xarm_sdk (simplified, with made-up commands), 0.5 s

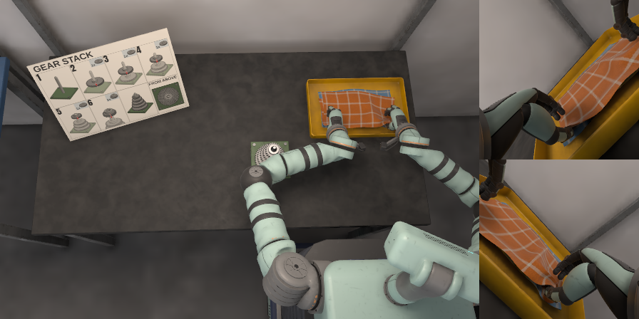R 593 -173 33, 26 0 -97, 97 0 26, 24, tips 13 21 104, 18 58 105, 4 58 105. L 592 21 34, 26 0 -96, -96 0 -26, 24, tips 13 -21 105, 17 -58 105, 3 -58 105. Base. Camera 81 370 1399, 27 -2 -96, -2 -100 2
right.set_servo_cartesian([593.1, -172.8, 33.3, 165.0, -0.2, 90.0])
right.set_gripper_position(254)
right.move_thumb(12.8, 20.9, 104.3)
right.move_index(17.6, 57.7, 105.3)
right.move_middle(3.7, 57.7, 105.3)
left.set_servo_cartesian([592.4, 21.3, 33.6, -164.7, 0.2, -90.0])
left.set_gripper_position(254)
left.move_thumb(12.6, -21.1, 104.7)
left.move_index(17.3, -58.2, 105.4)
left.move_middle(3.4, -57.6, 105.2)
base.move(0.0, 0.0, 0.0)

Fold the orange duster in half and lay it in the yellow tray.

right.set_servo_cartesian([578.5, -175.9, 80.4, 165.0, -0.2, 90.0])
right.set_gripper_position(253)
right.move_thumb(13.0, 20.8, 104.1)
right.move_index(17.6, 57.6, 105.3)
right.move_middle(3.8, 57.8, 105.3)
left.set_servo_cartesian([579.1, 25.3, 80.3, -164.7, 0.3, -90.0])
left.set_gripper_position(253)
left.move_thumb(12.5, -20.7, 103.9)
left.move_index(17.8, -58.7, 105.4)
left.move_middle(3.6, -57.2, 104.9)
base.move(0.0, -0.1, 0.0)
